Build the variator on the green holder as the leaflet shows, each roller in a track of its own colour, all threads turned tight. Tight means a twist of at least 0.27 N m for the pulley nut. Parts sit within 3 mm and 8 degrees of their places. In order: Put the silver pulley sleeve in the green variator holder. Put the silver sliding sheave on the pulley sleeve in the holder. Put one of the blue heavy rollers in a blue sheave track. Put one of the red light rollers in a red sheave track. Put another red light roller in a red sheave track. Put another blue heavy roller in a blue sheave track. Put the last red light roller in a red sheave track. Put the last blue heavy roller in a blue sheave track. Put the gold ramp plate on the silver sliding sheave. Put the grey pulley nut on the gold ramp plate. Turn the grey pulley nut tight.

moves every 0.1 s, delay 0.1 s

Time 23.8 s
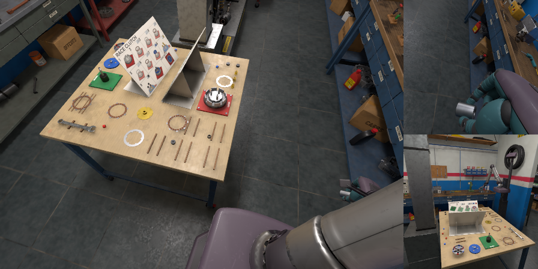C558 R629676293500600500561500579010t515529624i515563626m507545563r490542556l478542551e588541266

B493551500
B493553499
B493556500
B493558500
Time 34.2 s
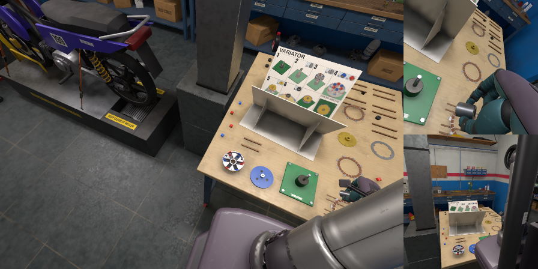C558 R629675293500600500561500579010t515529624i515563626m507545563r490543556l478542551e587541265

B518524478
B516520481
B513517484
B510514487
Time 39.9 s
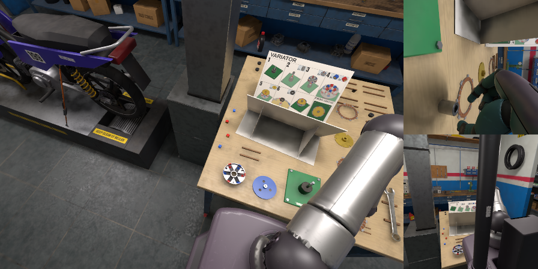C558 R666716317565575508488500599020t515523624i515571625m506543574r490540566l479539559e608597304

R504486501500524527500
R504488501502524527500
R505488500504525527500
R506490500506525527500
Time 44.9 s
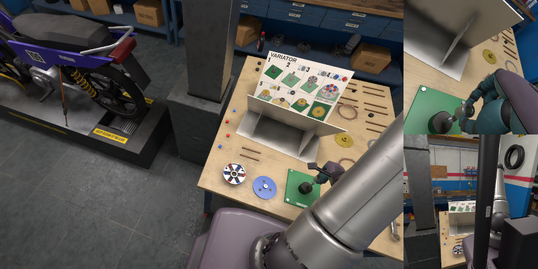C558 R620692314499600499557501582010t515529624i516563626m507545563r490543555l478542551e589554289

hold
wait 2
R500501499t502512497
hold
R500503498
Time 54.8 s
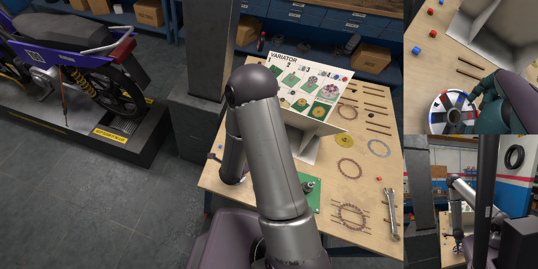C558 R541713331500600500563500578025t515519624i515575626m506543574r490540566l478539560e527573317

R501529497
R501525498t499505500i500493500
R501517498
R501511498t500505500i500493500
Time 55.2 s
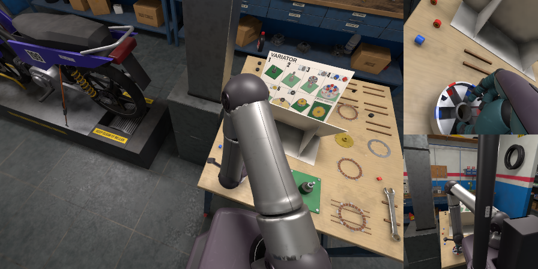C558 R541722330500600500563500578021t515522624i515571626m506543574r490540566l478539560e526583321

R501505499t500504500i500493500
R501503499t500503499i501494498
Rt500514496i502484495m500500498r500501498l501501498
Rt502525492i504475490m500500497r500500497
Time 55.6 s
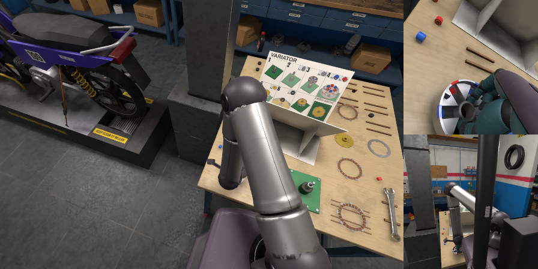C558 R541724330500600500563500578017t516524624i515567626m507543574r490540566l478539559e526586323

Rt502528491i504473490m500500497r500500497l501501497
Ri505473490m500500497r500500497
Rm500500497r500500497l500500498
Rm500500497r500500497l500500498
hold
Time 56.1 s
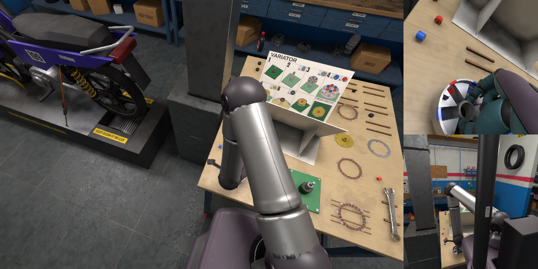C558 R542724330500600500563500578014t515525624i520565626m507543569r490540562l479540556e526586323

R500497499t505524493i498477491m500500497r500501497l500501498
R501494499t506526492i497475490m500500497l500501498
R504486498t507524493i498477491m500500497r500501497l500501498
R509477497t506521494i501481493m500501497l500501498
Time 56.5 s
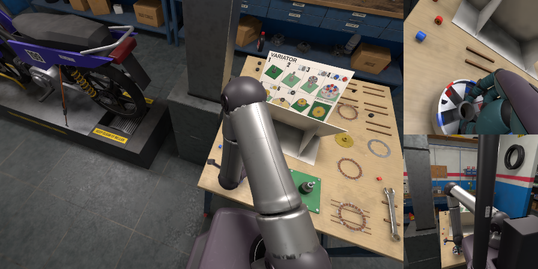C558 R541724330500600500563500578015t514525624i517565625m507544566r490541558l478541553e526586323

R520468495501502500500t503524492i504478492r500501498
R534463493501503500500t501527491i503476491m500501499
R550461491500505500500t501528490i504474490r500502499
R562460488500507500500
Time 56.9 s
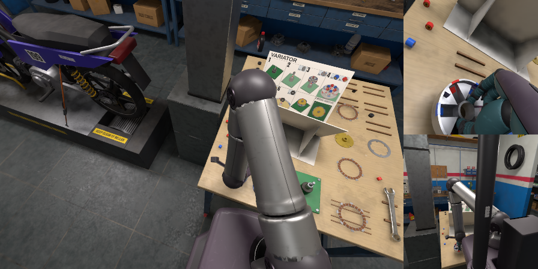C558 R546716329500600500564500577015t518525624i515565625m507545563r490542556l478542551e530578320

R570460486500508500500
R573459484500508500500
R574458483500507500500
R575458481500507500500
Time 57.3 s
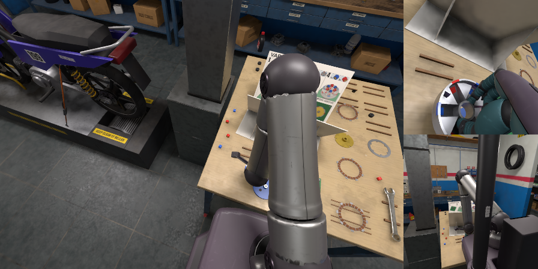C558 R566704326500600500569500572015t518525624i515566625m507545563r490543556l478542551e545565315

R576461481500506500500
R577466480500506500500t500527491
R578475479500505500500
R578486478500505500500
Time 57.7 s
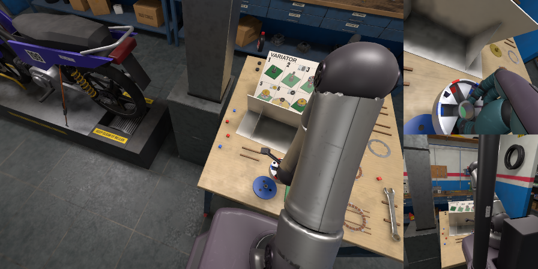C558 R589692321500600500574500567015t517525624i515566625m507545563r490543556l478542551e562553302

R572499479
R564508482500503499500
R548513485
R533513490
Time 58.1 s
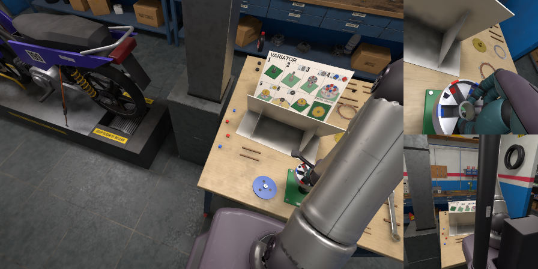C558 R612690315500600500577500564015t516525624i515566625m507545563r490543556l478542551e578552294

R518509494
hold
hold
hold
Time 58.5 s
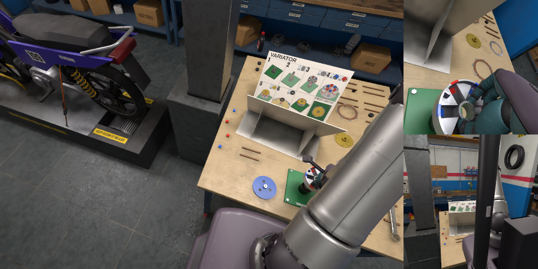C558 R620694313500600500577500563015t516525624i515566625m507545563r490543556l478542551e586555293

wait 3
R499499499
hold
hold
R499500499501499501500
R499502499501496502500
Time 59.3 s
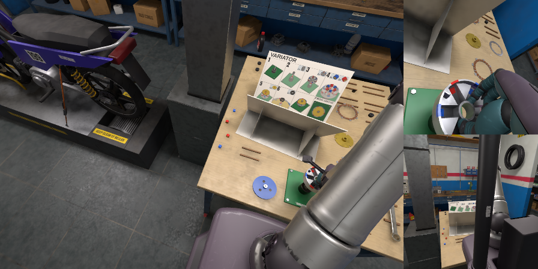C558 R620694313500600500577500563015t516525624i515566625m507545563r490543556l478542551e586556294

R499504499502495503500t500527491
R500506499
R500506499501497501500
R500507499
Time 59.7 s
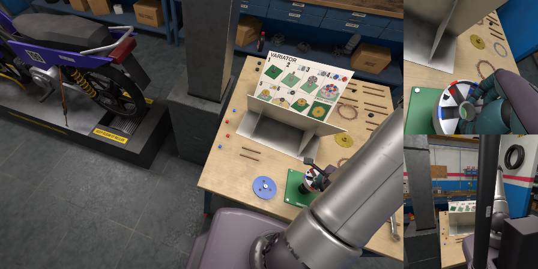C558 R620695313498600501575501567015t514525624i515566625m507545563r490543556l478542551e590557292

R499507499
R499507499
R499506499
R500506499
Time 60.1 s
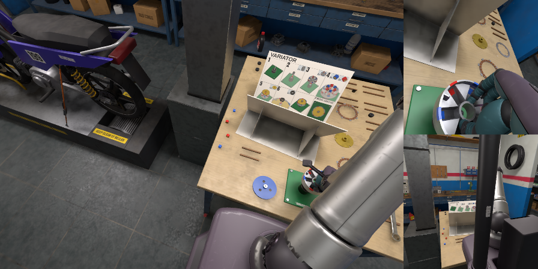C558 R620698313498600501574501567015t514525624i515566625m507545563r490543556l478542551e592559293

R500507499
R500507499
R500507499t504527491
R499506499
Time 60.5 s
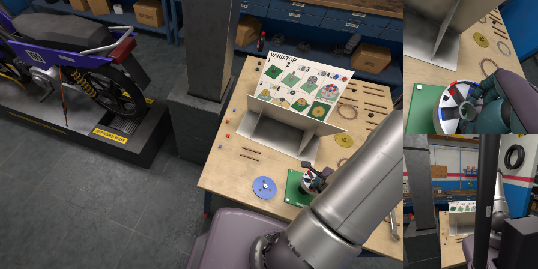C558 R620700313498600501574501567015t514525624i515566625m507545563r490543556l478542551e593561294

R499506499
R499506499
R499507499
R499507499
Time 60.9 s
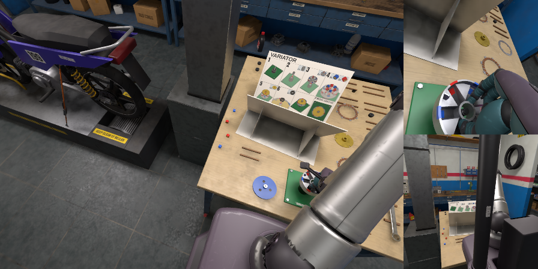C558 R620703313498600501574501567015t515525624i515566625m507545563r490543556l478542551e594564296

R499507499
R500506499
R500506499
R500507499
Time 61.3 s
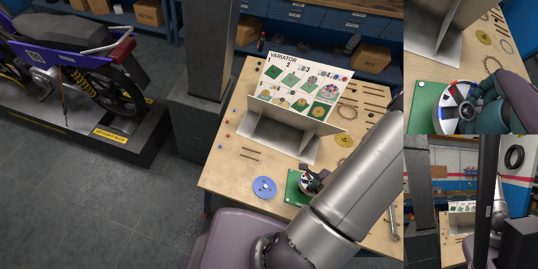C558 R620705313498600501574501567015t515525624i515566625m507545563r490543556l478542551e595566297

R500507499
R500507499
R499507499
R499507499
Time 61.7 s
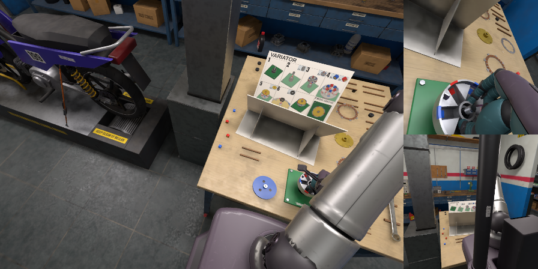C558 R620708313498600501574501567015t515525624i515566625m507545563r490543556l478542551e597569299

R499506499
R500506499
R500507499
R500507499
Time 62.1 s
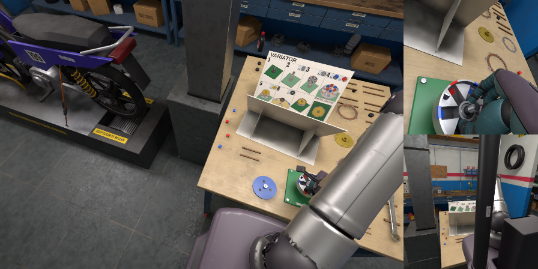C558 R620710313498600501574501567015t515525624i515566625m507545563r490543556l478542551e598571300

R500505500
hold
R500499499
hold
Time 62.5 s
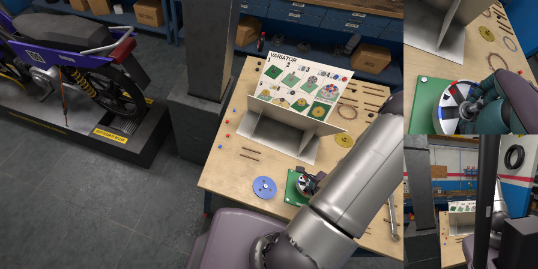C558 R620712313498600501574501567015t515525624i515565625m507545563r490543556l478542551e599573301

hold
R499499499
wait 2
Rt502516496i502485495
Rt500501500i500498500
Rt500498500i500502500
R500500499t500496500i500504500
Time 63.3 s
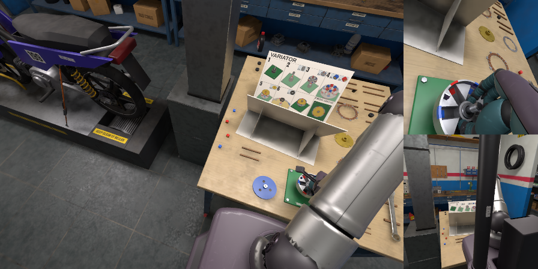C558 R620711313498600501574501567017t515524624i515567626m507545563r490543556l478542551e598573300

Rt500495500i500506500m500499502r500499502l500499501
R500500499t500495500i500506500m500499506r500498504l501498503
Ri500505500m500497506r500497505l501498506
Rm499500509r500499506l500500504
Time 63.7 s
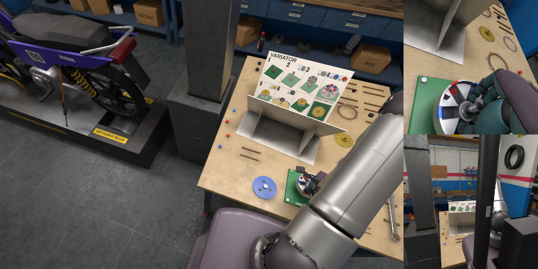C558 R620711313498600501574501567024t515519624i515573625m507543566r490541559l478540553e598573300

R499498499i500502500m499501508l500500502
R499494500m500501508r500500504l500500502
R499485500t500503500i500497500m500501503l501499503
R498475501500499500500t501510499i501490499m500500498r500500501l501499501
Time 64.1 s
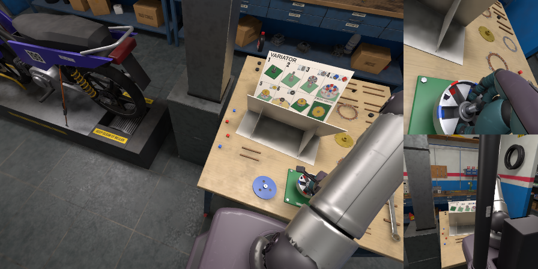C558 R620710313498600501574501567027t515518624i515576625m506543575r490540565l478540558e598572300

R492468503500495500500t501516497i502484497r500500497l501500498
R484466508500490500500t502524494i503477493m500500497
R472471516500482500500t499498501i499501501m500500501r500500502l500500502
R459480524500475500500t499496502i498503502r500500503l500500502
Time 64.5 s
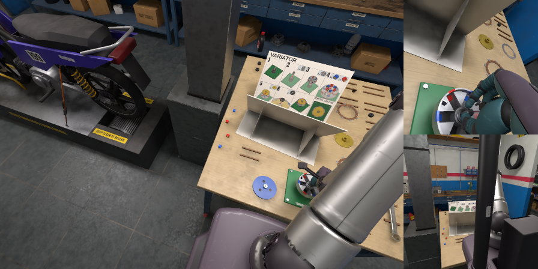C558 R617701314498600501570501572000t517538620i518555621m506543572r490540563l479539557e594564296

R448490531500468500500t500505499i500495499m500500499r500500499l500500499
R439497537500464500500t500496501i499505501m500500501r500500501l500500501
R433502540500462500500
R429505542501462500500
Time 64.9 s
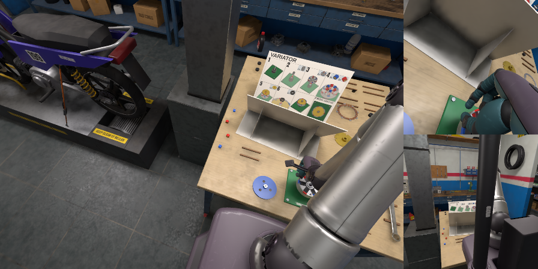C558 R601698324498600500542501591004t516533623i516561624m506543573r490540565l479539558e589559296

R427507542501462500500
R427509543501462500500
R427510543501463500500
R426511543500463500500
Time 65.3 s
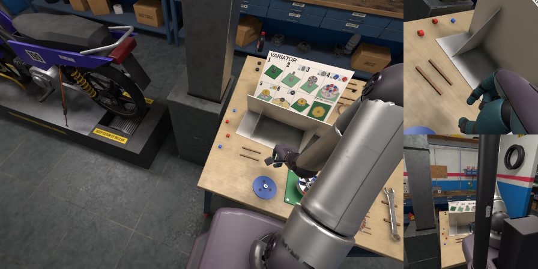C558 R579700338498600499502501600013t515527624i515566625m506543574r490540566l479539560e583561302

R426513543500463500500
R426514543501463500500
R427515543501463500500
R428516542501463500500
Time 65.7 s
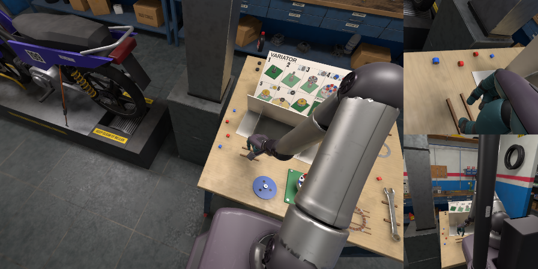C558 R556705352499600499463501593013t515527624i515566625m506543574r490540566l479539560e579566309

R434515539501466500500
R447513531501472500500
R459511525501477500500
R469508521502482500500
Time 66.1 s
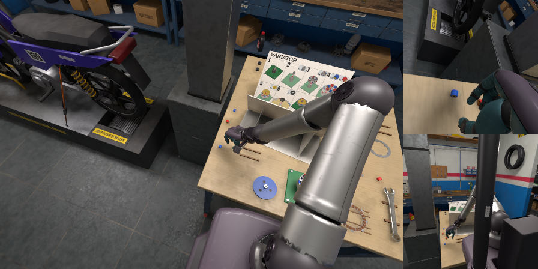C558 R536710363500600498432501574013t515527624i515566625m506543574r490540566l479539560e584579314

R477504519502486500500
R483501516502489501500
R488501509501492501500
R493501504
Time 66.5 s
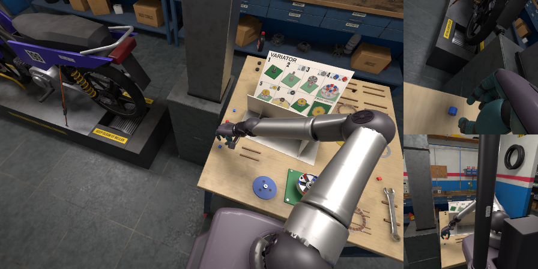C558 R528712369501600499421501562013t515527624i515566625m506543574r490540566l479539560e602601311

hold
hold
hold
hold
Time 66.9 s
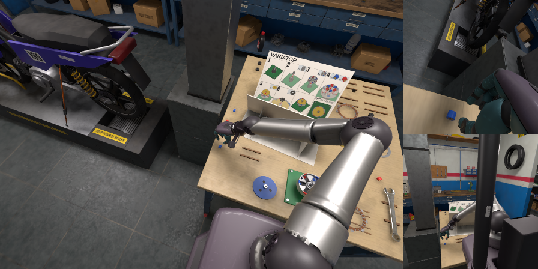C558 R527712370500600500420500560013t515527624i515566625m506543574r490540566l479539560e604607310

R499504499500499500500
R499509499500498500500
R498518499500497500500
R498525499501496500500
R498529499
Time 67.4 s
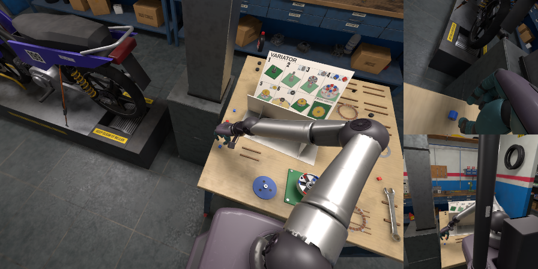C558 R527715370500600500419500558013t515527624i515566625m506543574r490540566l479539560e604610310

R499528499t500504500i500496500
R500522499500499500500
R500515499500499500500t500504500i500496500
Rt499503500i500496500
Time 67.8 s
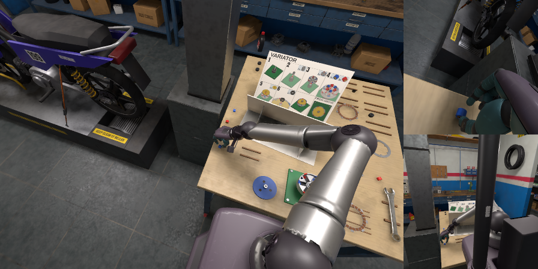C558 R526723370500600500417500556009t515530624i515563625m506543574r490540566l479539560e604618311

Rt499503500i500496500
Rt500503500i501496500
Rt500504500i500499500
Rt501502499i501497499m500500499r500500499l500500499
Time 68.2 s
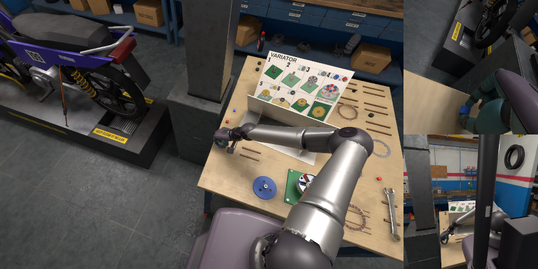C558 R526726370500600500417500556004t515533624i516560626m506543574r490540566l479539560e604620311

Rt500503499i500495499m500500497r500500497l500500498
Rt501504499i501494499l501500497
R500497499m500500497r500500497
R501493498m500500497r500500497l500501498
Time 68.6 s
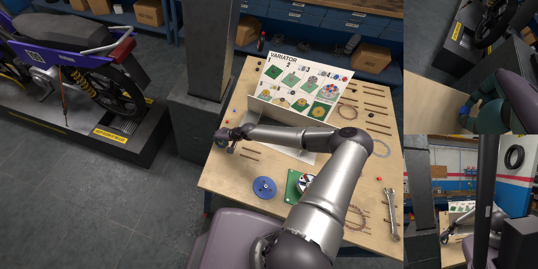C558 R526726370500600500417500556003t515533624i516559626m506544572r490540564l479539558e604620311

R503486497t500505499m500500497
R508478495
R518471489500501500500r499501499l500500499e519479483
R529468481e529477472
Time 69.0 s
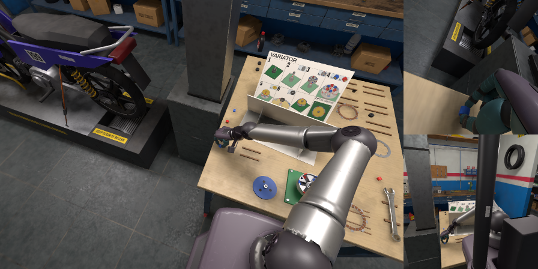C558 R527722370500600500417500556003t515533624i516559626m506544569r491540561l478540556e605617310

R545468473500502500500e538477459
R557470466500503500500e546481445
R565472462500504500500e548486435
R569472461500504500500e548491425
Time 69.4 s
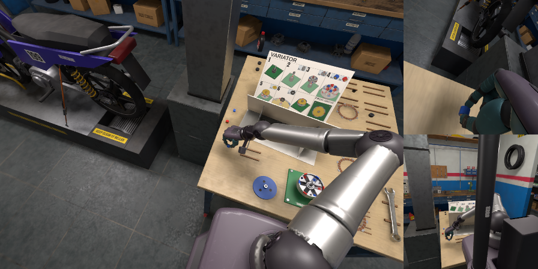C558 R538712363500600500418500557003t515533624i516559626m506544568r490541560l478540555e615609300

R571472462500505500500e543496420
R572473464499505500500
R573473466499506500500
R574474467499507500500
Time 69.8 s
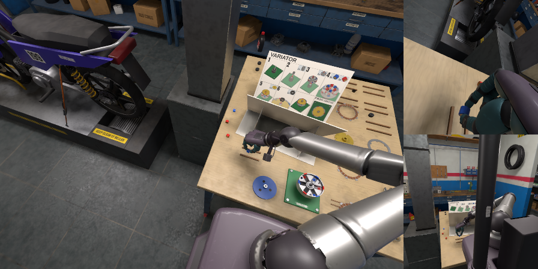C558 R560704352500600501421500561003t515533624i516559626m506544568r490541560l478540555e629607276

R575477468500507500500e515502423
R576481467500507500500e510505424
R576487465500507500500e505509427
R575492462499507500500e500510434
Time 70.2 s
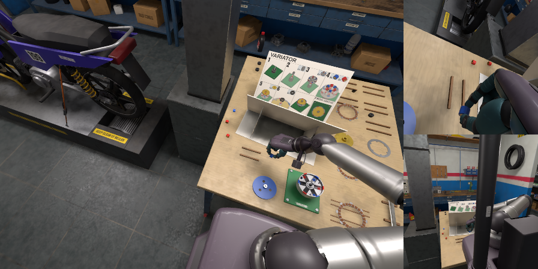C558 R583697342500600501426500567003t515533624i516559626m506544568r490541560l478540555e634607251

R573496459499507500500e497511437
R571500457499506500500e494512443
R565502457500505500500e492512449
R557504459e491511456
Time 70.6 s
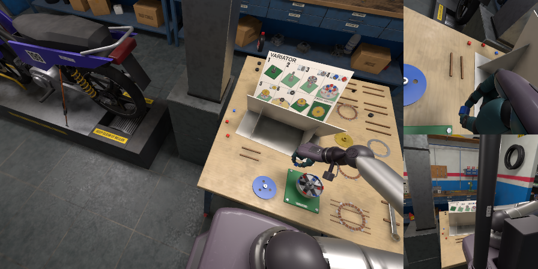C558 R606696330500600500431500572003t515533624i516559626m506544568r490541560l478540555e634611231

R543502468500503500500e492509468
R530502477t502505499m500500499
R516501487
R508500493
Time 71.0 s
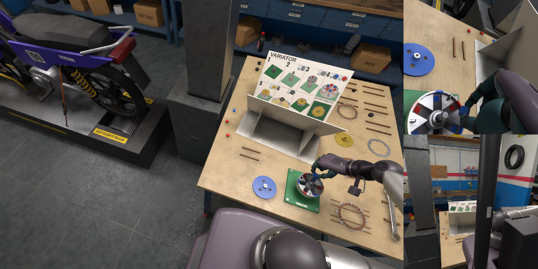C558 R622695320499600501434499575003t515533624i516559626m506544568r490541560l478540555e631613219

hold
hold
hold
hold
